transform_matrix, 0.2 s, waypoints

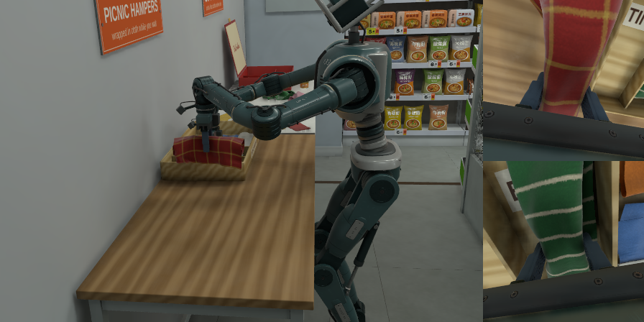R 575 -88 20, 0 1 -100, -1 -100 -1, 54. L 526 204 166, 0 0 -100, 1 -100 0, 49. Base. Camera 159 1850 706, 14 -93 -34, -99 -14 -4
right matrix: 1.000 -0.005 -0.003 0.575 -0.005 -1.000 0.008 -0.088 -0.003 -0.008 -1.000 0.020; gripper: 0.054
left matrix: 1.000 0.006 0.001 0.526 0.006 -1.000 0.001 0.204 0.001 -0.001 -1.000 0.166; gripper: 0.049
base: 0.000 0.000 0.000

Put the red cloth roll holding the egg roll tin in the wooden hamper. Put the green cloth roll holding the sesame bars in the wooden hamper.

right matrix: 1.000 -0.005 -0.003 0.575 -0.005 -1.000 0.008 -0.088 -0.003 -0.008 -1.000 0.016; gripper: 0.051
left matrix: 1.000 -0.004 0.001 0.526 -0.004 -1.000 0.001 0.204 0.001 -0.001 -1.000 0.167; gripper: 0.046
